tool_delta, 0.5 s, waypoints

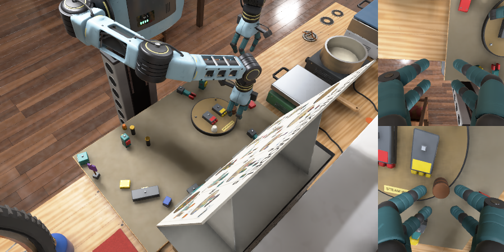R 201 879 702, 2 100 3, 50 -3 86, 39, tips 18 -28 130, 19 27 131, -19 23 130, -19 -23 130. L 222 751 893, 0 100 0, -71 0 -70, 34, tips 18 25 131, 19 -25 131, -19 -25 131, -19 25 131. Base. Camera 1796, 2 81 58, 100 -2 0

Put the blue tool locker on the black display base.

R503446449500500499499t500502501i500500500m500504501r500497501 L500500500500500500501t500500500i500500500m500500500r500500500 B500500500
